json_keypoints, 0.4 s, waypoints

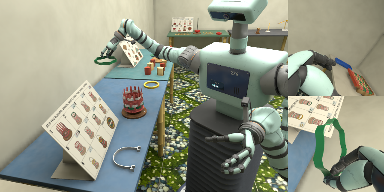R 318 -626 350, 16 -54 -83, 96 28 0, 12, tips 18 34 104, 17 45 104, 3 73 105. L 503 199 295, 80 -58 -15, -58 -81 -3, 81, tips 13 10 103, 18 -89 104, 3 -89 105. Base. Camera 856 365 641, -56 -69 -46, -76 64 -5
{"right": {"points": [299.3, -561.8, 449.8, 302.4, -630.6, 350.2, 333.5, -621.5, 350.2], "thumb": [17.8, 34.3, 104.5], "index": [17.5, 45.3, 104.0], "middle": [3.5, 73.4, 105.4]}, "left": {"points": [406.3, 267.8, 312.3, 473.4, 158.0, 293.3, 532.3, 239.5, 296.2], "thumb": [12.7, 10.3, 103.3], "index": [17.8, -89.0, 104.3], "middle": [3.4, -89.5, 105.3]}, "base": [0.0, 0.0, 0.000]}

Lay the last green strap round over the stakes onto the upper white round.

{"right": {"points": [223.3, -509.9, 352.5, 260.6, -566.5, 253.0, 275.4, -553.1, 252.9], "thumb": [18.7, 38.4, 103.2], "index": [17.2, 41.4, 102.6], "middle": [3.4, 73.7, 105.3]}, "left": {"points": [406.3, 267.9, 312.1, 473.4, 158.0, 293.3, 532.3, 239.6, 296.2]}, "base": [0.0, 0.0, -0.001]}
